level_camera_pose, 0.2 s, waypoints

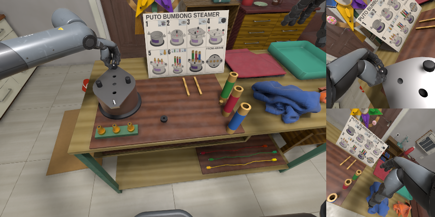R 353 165 391, 0 100 0, -6 0 100, 96, tips 17 -13 122, 29 106 123, 6 107 125, -18 107 121. L -219 380 562, -1 100 1, -42 0 -91, 20, tips 17 -31 123, 26 -70 125, 6 -65 125, -14 -61 121. Camera 1326, 0 77 64, 100 0 0
R588541348500600500494500600096t500500500i500500500m500500500r500500500 L445595391499600501458500409020t500500500i500500500m500500500r500500500

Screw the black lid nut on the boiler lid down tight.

L445595391499600500434499425005t501489497i499508498m500505498
